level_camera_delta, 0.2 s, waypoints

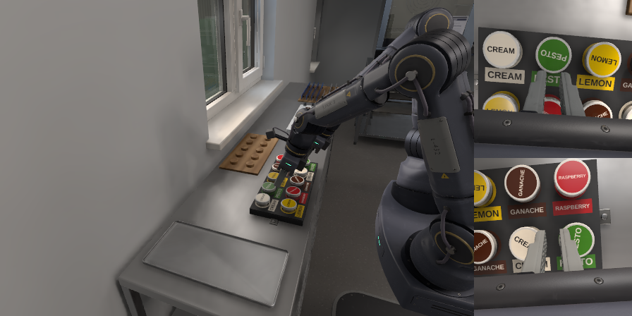R 223 489 855, -39 91 15, 36 0 93, 16. L 120 489 717, -32 94 12, 37 0 93, 16. Base. Camera 556, -1 49 87, 100 3 0

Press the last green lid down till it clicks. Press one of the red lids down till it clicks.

R512505527500500500500 L538504485500500500500 B500500500
